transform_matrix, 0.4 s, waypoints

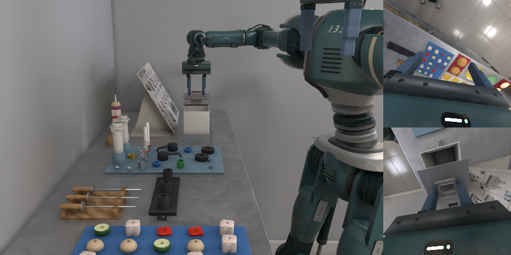R 332 -507 1062, 0 -1 -100, 96 -29 0, 45. L 351 347 1294, 0 0 -100, 0 100 0, 110. Base. Camera 763 942 1341, -26 -93 -27, -96 27 0
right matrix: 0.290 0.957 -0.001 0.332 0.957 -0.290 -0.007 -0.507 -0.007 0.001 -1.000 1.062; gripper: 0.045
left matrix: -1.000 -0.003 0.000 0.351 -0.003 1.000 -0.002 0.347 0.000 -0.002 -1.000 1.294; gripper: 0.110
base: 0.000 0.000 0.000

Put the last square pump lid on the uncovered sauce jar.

right matrix: 0.289 0.957 0.000 0.342 0.957 -0.289 -0.008 -0.478 -0.007 0.002 -1.000 1.050; gripper: 0.040
